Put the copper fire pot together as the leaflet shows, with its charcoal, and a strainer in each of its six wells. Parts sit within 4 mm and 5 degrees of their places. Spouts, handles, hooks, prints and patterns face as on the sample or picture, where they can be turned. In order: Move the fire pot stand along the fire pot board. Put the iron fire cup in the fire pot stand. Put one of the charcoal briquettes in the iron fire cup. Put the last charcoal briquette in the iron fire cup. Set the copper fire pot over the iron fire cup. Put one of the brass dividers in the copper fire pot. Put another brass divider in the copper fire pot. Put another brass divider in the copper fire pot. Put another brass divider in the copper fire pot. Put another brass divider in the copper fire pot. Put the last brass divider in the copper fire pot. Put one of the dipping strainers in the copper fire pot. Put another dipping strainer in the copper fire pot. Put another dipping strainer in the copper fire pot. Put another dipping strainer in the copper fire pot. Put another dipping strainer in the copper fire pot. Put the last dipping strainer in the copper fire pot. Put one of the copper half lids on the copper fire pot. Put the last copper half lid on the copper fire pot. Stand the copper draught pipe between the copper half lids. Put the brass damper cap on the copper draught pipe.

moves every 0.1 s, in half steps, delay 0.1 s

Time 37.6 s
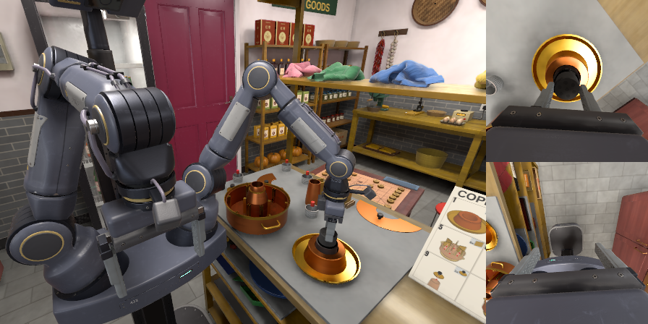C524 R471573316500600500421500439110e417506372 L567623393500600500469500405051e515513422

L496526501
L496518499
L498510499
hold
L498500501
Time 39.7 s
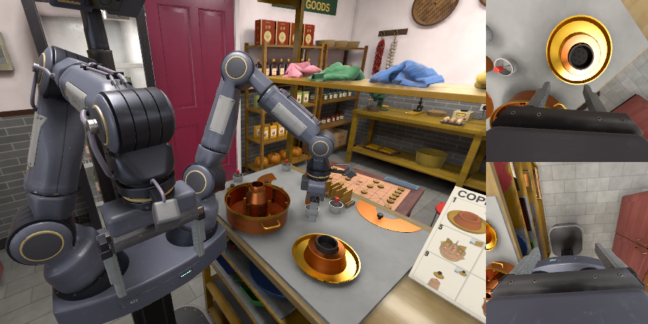C524 R471573316500600500421500439110e417506372 L555611407500600500469500405066e499506430

L424472591
L424476589
L424482589
L424484589e410500503
L424488591
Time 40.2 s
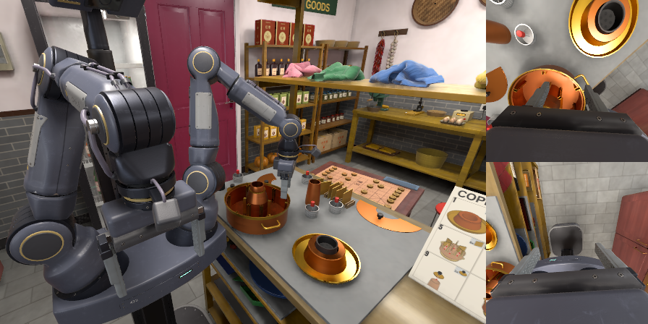C524 R471573316500600500421500439110e417506372 L537605430500600499469499405070e474503437

L424492591
L424496589
L424498591
L424500591
L424502591
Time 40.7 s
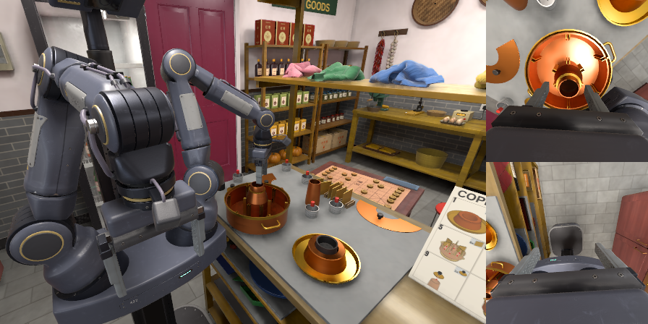C524 R471573316500600500421500439110e417506372 L517604453501600499468499405070e454505436

L426504592
L426508592
L426512590
L426516592
L428520590
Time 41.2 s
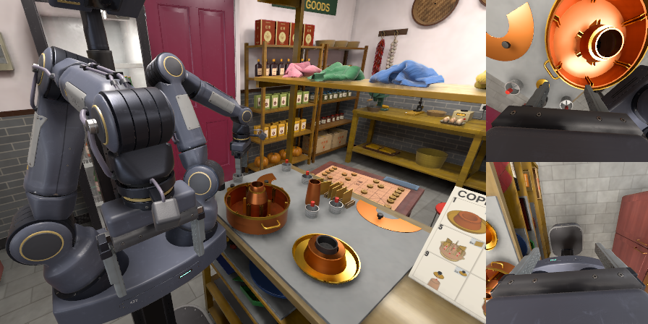C524 R471573316500600500421500439110e417506372 L498606476501600499469499405070e444507436

L428524592
L428530590
L430538589
L434552582
L440562575
